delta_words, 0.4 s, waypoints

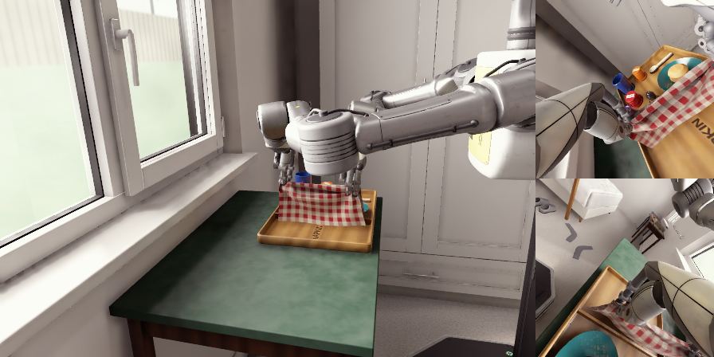R 227 373 1076, -11 99 3, -30 0 -95, 0, tips 17 39 133, 25 53 135, 5 49 134, -11 47 60. L 32 349 1136, -11 99 3, -31 0 -95, 0, tips 18 -48 132, 26 -60 136, 6 -56 135, -11 -47 60. Base. Camera 1242, -1 29 96, 100 5 0

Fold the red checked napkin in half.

R right 2 up 6 away 8 tipaway 1 ccw 1 tipleft 1t501516495i497490496m500493496r500500500 L right 2 up 8 away 7 tipaway 1 ccw 1 tipleft 1t501488495i497512496m500507495r500500500 B500500500
